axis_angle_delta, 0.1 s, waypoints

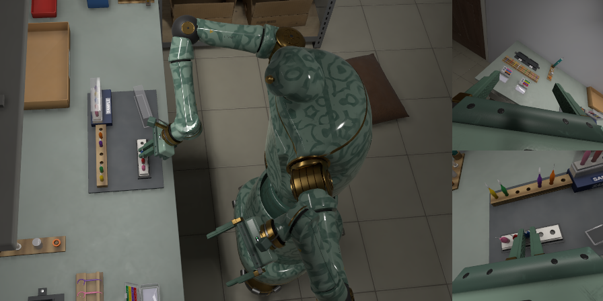R 564 -37 833, 69 2 -72, 2 -100 0, 11. L 382 472 1197, 83 17 -53, 31 -93 20, 110. Base. Camera 536 965 2573, -12 -49 -86, -99 10 8

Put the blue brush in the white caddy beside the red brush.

right position: -0.1 0.0 -0.5; rotation: 0.32 -0.89 -0.32 0.4; gripper: 0.9
left position: 0.0 0.0 0.0
base: 0.0 0.0 0.0
